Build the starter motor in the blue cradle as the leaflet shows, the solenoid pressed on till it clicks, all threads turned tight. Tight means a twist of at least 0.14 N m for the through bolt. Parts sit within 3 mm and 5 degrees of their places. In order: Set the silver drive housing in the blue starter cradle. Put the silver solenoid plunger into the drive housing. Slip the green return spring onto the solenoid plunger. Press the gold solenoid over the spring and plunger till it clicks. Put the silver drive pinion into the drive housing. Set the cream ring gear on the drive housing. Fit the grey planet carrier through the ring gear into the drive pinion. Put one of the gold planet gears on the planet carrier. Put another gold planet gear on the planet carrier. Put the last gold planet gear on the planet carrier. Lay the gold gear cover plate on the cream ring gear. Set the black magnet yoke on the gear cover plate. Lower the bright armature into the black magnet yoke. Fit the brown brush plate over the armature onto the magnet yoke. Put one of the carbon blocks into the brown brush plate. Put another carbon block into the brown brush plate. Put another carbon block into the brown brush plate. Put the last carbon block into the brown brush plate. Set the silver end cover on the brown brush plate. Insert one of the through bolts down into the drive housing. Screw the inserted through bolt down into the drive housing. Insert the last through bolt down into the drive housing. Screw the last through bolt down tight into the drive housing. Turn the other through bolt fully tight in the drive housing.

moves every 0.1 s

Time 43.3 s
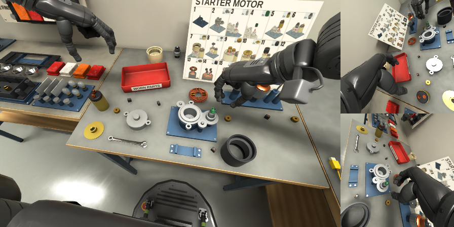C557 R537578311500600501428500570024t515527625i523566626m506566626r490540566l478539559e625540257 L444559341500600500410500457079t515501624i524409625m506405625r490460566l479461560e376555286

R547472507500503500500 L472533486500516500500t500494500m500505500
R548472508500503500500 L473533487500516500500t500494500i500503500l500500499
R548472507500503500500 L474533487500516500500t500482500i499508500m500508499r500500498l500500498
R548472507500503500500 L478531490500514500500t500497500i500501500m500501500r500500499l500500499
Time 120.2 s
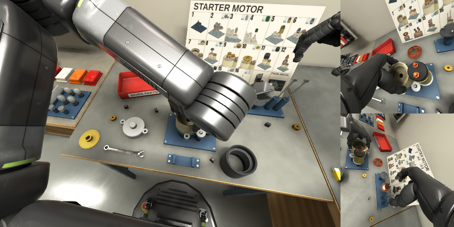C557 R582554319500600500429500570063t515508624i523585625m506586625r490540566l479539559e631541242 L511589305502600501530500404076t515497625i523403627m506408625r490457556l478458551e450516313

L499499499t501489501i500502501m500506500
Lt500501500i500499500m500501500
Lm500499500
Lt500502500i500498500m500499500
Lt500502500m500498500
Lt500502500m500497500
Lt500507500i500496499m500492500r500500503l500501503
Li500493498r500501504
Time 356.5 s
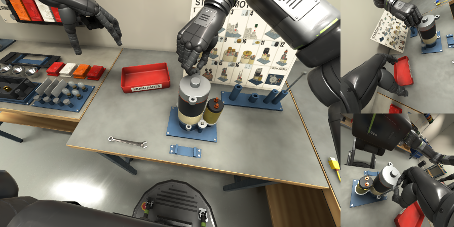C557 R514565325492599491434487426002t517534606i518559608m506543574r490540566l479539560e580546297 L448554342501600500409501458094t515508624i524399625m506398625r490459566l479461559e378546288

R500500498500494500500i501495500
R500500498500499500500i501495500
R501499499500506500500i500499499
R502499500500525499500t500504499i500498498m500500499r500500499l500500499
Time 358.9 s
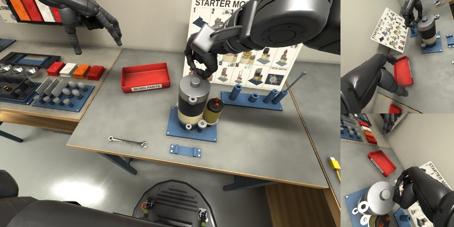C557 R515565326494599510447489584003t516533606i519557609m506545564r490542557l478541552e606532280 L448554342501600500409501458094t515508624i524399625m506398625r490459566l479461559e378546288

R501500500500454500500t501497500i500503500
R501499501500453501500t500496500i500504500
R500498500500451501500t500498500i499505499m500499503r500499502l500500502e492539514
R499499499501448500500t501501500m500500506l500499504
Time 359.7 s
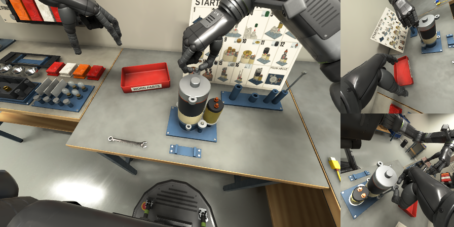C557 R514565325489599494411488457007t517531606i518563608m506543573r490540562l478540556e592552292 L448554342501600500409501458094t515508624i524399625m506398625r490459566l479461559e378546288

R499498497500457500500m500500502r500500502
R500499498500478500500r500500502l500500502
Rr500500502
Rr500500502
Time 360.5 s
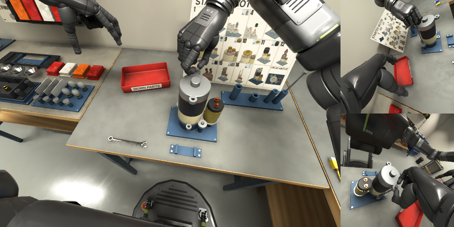C557 R514565325491599491428487432006t517532606i518562608m506543574r490540566l478539559e581549297 L448554341501600500409501458094t515508624i524399625m506398625r490459566l479461559e378546288

R500500498500490500500i500495500
R501499498500490500500t500499500i500495500
R500499498500493500500i501495500
R500499498501498500500i501495500
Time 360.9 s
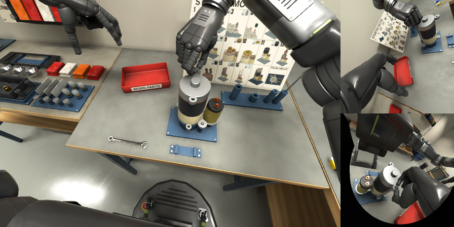C557 R514565324492599490437488424003t517532606i519556608m506543574r490540566l478539559e578547298 L448554341501600500409501458094t515508624i524399625m506398625r490459566l479461559e378546288

R501499499501506500500t501502499i501498498
R502499500500526500500t501506498i501497497m500500497r500500497l501500497
R503500500500545500500t501504498i500498497e547504481
R503499499500555500500i500498499m500500497r500500497
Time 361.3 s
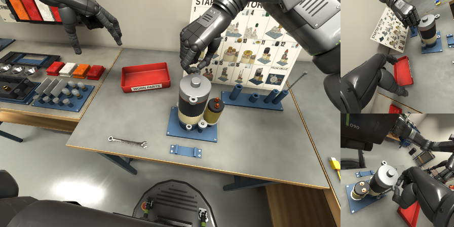C557 R514565325490599495410489457001t517534605i519557607m506544571r490540563l479539557e588548294 L448554341501600500409501458094t515508624i524399625m506398625r490459566l479461559e378546287

R503499498500558500500i500497498m500500497r500500497l501501498
R502499498500556501500t501503499i501494498m500500497r500500497l501501498e544488469
R501499497501553501500t501504498m500500497l500500498
R501499497501550501500t501505498i501493497m500500497r500501497l500500498
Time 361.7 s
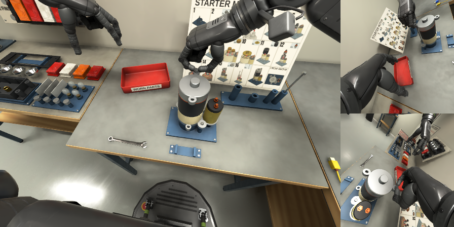C557 R514565326490599504406489532000t516535606i519556608m507544568r490540561l479540554e606544282 L448554342501600500409501458094t515508624i524399625m506398625r490459566l479461559e378546288

R500499497500548501500t502506497i501492496m500500497
R500499497500547501500t503507497i502492496l500501498
R500500497500546500500t503508496i502491495m500501498r499501498e492475500
R499500497501546500500m500501498e482487512
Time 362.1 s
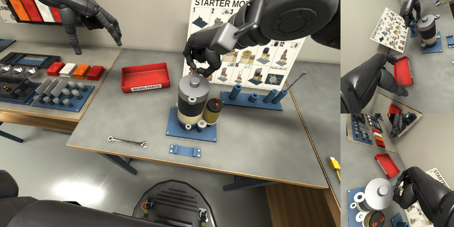C557 R515565326494599509445489582000t516535606i519556608m507544565r490541558l479541552e608533278 L448554342501600500409501458094t515508624i524399625m506398625r490459566l479461559e378546288

R499499497501534500500
R498499498501517501500t503507497i501492496r500501499l500501499
hold
Rt503503499i500496498m500500501r500501500l500500501
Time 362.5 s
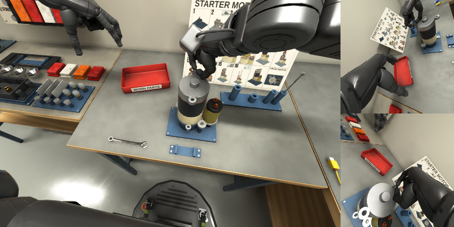C557 R515566326495599512465487593001t516535606i519556608m507545564r490542557l478541552e603532281 L448554342501600500409501458094t515508624i524399625m506398625r490459566l479461559e378546288

Rm500499503r500500502
Rt502502499i500497498m500500502
R499500498500499499500t500501500i500499500m500500499r500500499l500500499
R499500498500492499500t500499500i501501500
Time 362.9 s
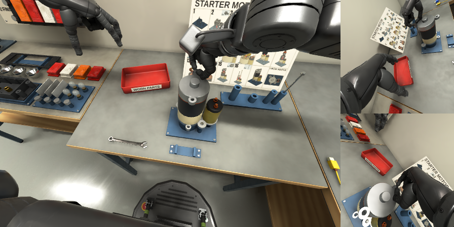C557 R515566326496599512463488592001t515534606i518556609m507544565r490542558l478541552e603532281 L448554342501600500409501458094t515508624i524399625m506398625r490459566l479461559e378546288

R498500499500475500500t500498500i500502500
R499500499499460500500t500497500i500502500
R501500500500453500500t501497500i500503500
R501499501500452501500t500496500i500503500e502531505
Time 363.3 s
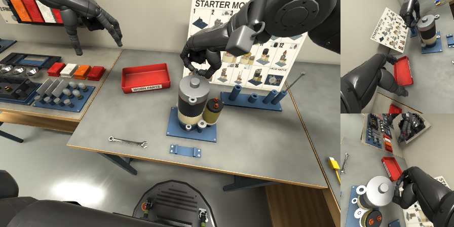C557 R514566326492599507426489566005t515532606i519559609m507544564r490542557l478541552e608540280 L448554342501600500409501458094t515508624i524399625m506398625r490459566l479461559e378546288

R500498500500451501500t501498500i500505499m500500503r500499502l500500502e488537516
R499499499501447500500t501501500i499503499m500500506r500499504l500499503
R499499499501445501500m500500506
R499499498500445501500t501502500m500500506r500499506l501498504
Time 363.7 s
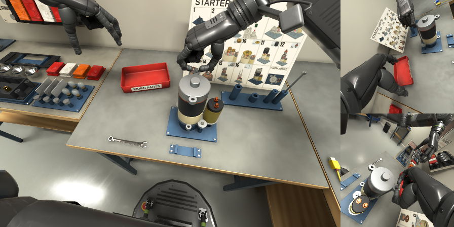C557 R514565326488599498401488491007t516531606i518563608m507544570r490541560l478540554e600552287 L448554342501600500409501458094t515508624i524399625m506398625r490459566l479461559e378546288

R499499497500445500500m500499505e454497527
R499499498501445500500t501500500r500500504l501499503
R500498498501460500500r500500502
R500499498500481500500r500500502l501500502
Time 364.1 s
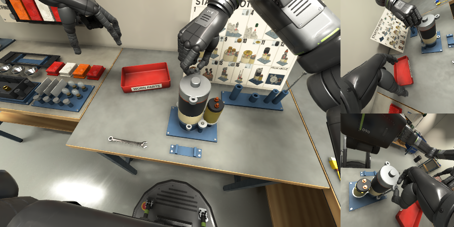C557 R513565324490599491426487433007t517531606i518563608m507543574r490540565l479539558e583551296 L448554341501600500409501458094t515508624i524399625m506398625r490459566l479461559e378546287

hold
Rl500500501
hold
R500499499501498500500t500504500i500496500e499495500
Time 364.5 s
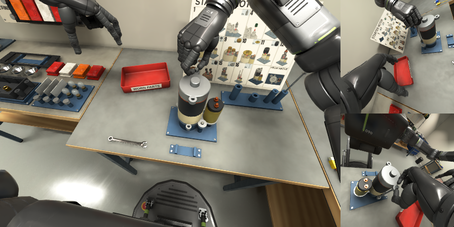C557 R514565325491599491427487432007t517531606i518563608m507543574r490540566l479539559e581550297 L448554341501600500409501458094t515508624i524399625m506398625r490459566l479461559e378546288

R500499499501493500500t500505500i500495500e495491501
R501499499500490500500
R501499498500491500500t500498500i501495500
R500499498500494500500i501495500
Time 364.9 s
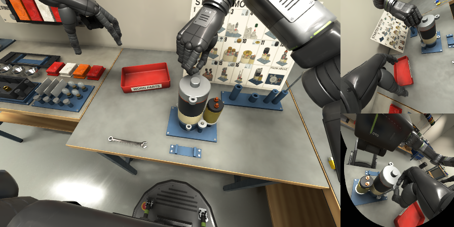C557 R514565325492599491436487424002t517533606i519557608m507543574r490540566l479539559e578548298 L448554342501600500409501458094t515508624i524399625m506398625r490459566l479461559e378546288

R500499498500499500500t500498500i500499500
R502499499500509499500t500503499i500498498m500500499r500500499
R503500500500530499500t501505498i501497497m500500497r500500497l501501498
R503500500500548500500t501507497i501495497e550504479
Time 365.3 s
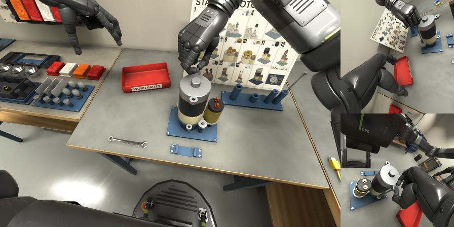C557 R514565325491599493418489443001t517534606i519556607m507543572r490540564l479539558e583549296 L448554341501600500409501458094t515508624i524399625m506398625r490459566l479461559e378546288

R503499499501556501500m500500497r500500497l501500497
R503499499501558501500i501493497m500500497r500500497l500500498
R502499498500557501500t501506497m500500497r500500497l500500498e542486470
R502499498500554501500t501507497i501492496m500500497r500500497l500500498
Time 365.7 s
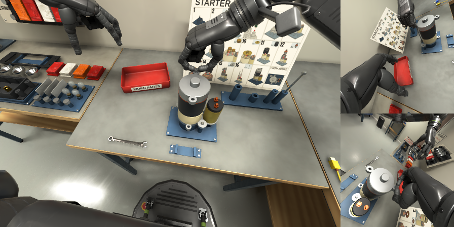C557 R514565326489599502402489519000t517534606i519557608m507543568r490540561l479539555e603547285 L448554342501600500409501458094t515508624i524399625m506398625r490459566l479461559e378546288

R502499498500550501500
R501499498500548501500t502508496i502491495m500500497r500501497l501501498
R501499498500547500500
R501500497501546500500e489480504
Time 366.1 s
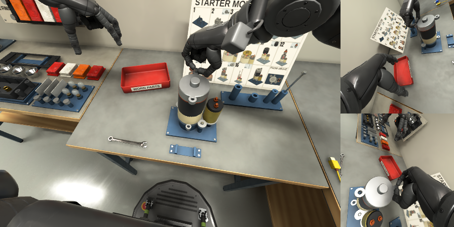C557 R515565326493599509436489576000t517535606i519556608m507543565r490541558l479540553e608536278 L448554342501600500409501458094t515508624i524399625m506398625r490459566l479461559e378546288

R500499497501544500500m500501498r500501498l500501498e481490514
R500499498501529501500
R499499499501512500500
Rm500501499r499501499l499501499
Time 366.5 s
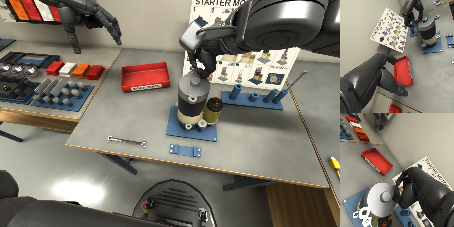C557 R515565326496599512465487593001t517534606i519556608m507544564r490542557l479541551e603532282 L448553341501600500409501458094t515508624i524399625m506398625r490459566l479461559e378546288

hold
Rt502506497i501492495
R499499499500499500500t501503499i500496498
R499499499500498500500t500501500i501500500r501499500l501499500
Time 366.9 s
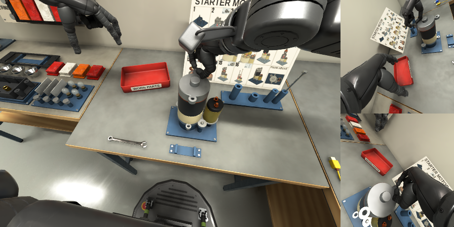C557 R515565326496599512464487593001t517534606i519556608m507545563r490542556l478542551e603532282 L448553342501600500409501458094t515508624i524399625m506398625r490459566l479461559e378546288

R499500499499488500500t500499500i500501500m500499500
R499500499499470500500t500498500i500502500
R500500500500456500500t501497500i500503500
R501500500501452500500t501496501i500503500
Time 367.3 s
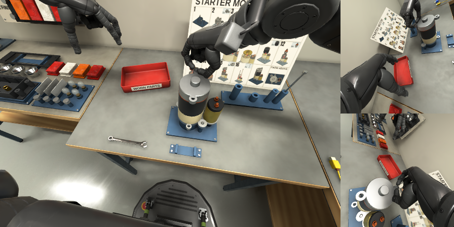C557 R514565326492599508428489568005t517532606i519559608m507544563r491541556l478541551e608539280 L448554342501600500409501458094t515508624i524399625m506398625r490459566l479461559e378546288

R500499500501452500500t501496500i500503500e498532507
R500498500500450500500t500498500i499503500m500500502r500500501l500500501
R499499499500446500500t500501500i499503500m500499506r500499502
R499499498500445501500m500499507r499499506l500499505
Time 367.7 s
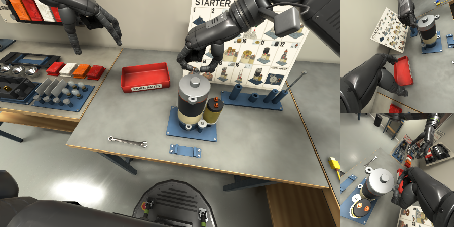C557 R514565326489599500401489504008t517530606i518562608m507543567r491541558l478541552e603550285 L448554342501600500409501458094t515508624i524399625m506398625r490459566l479461559e378546288

R499500498500445501500m500499507r499499505l500499504
R500499498500445500500m500500505l500500504e451498527
R500499498501449500500m500501504r500500502l501499504
R500498497501466500500r500500502
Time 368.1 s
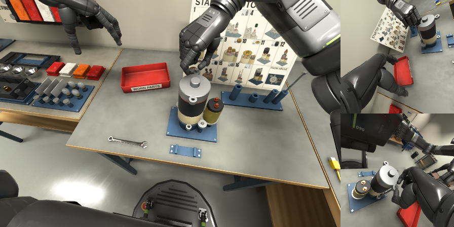C557 R514565325490599492424487437007t517531606i518563608m507543573r490540563l478540557e585551295 L448554341501600500409501458094t515508624i524399625m506398625r490459566l479461559e378546288

Rr500500502l501499503
R502499498r500500502
Rr500500502
hold
